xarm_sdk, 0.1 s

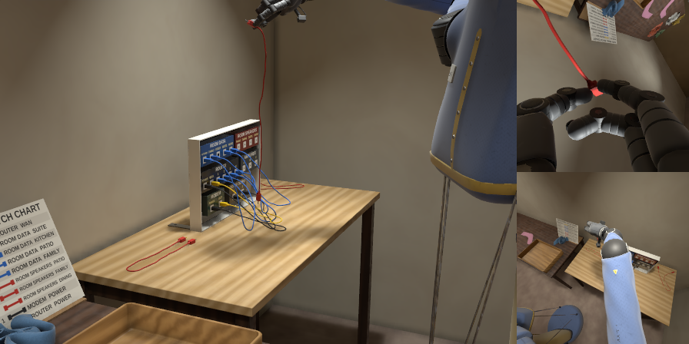R 603 -624 1571, 80 44 -41, -22 85 48, 0, tips 0 -27 167, 15 0 171, -15 -25 119. Base. Camera 654 1443 1573, -3 -97 -23, -100 3 0
arm.set_servo_cartesian([602.8, -624.3, 1571.0, 130.8, 50.8, 152.7])
arm.set_gripper_position(0)
arm.move_thumb(0.0, -26.6, 167.3)
arm.move_index(15.2, 0.3, 171.5)
arm.move_middle(-15.2, -25.4, 118.8)
base.move(0.0, 0.0, 0.0)

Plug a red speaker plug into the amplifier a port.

arm.set_servo_cartesian([574.1, -672.3, 1572.0, 130.7, 50.7, 151.7])
arm.set_gripper_position(1)
arm.move_thumb(0.0, -13.6, 162.3)
arm.move_index(15.2, -22.9, 155.1)
arm.move_middle(-15.2, -25.4, 118.6)
